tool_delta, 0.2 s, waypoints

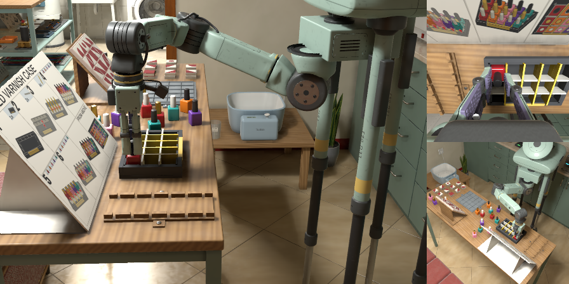R -182 485 1098, 0 100 0, -4 0 100, 25. Base. Camera 562, 0 40 92, 100 -1 0

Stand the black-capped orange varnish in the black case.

R500500499500500500502 B500500500
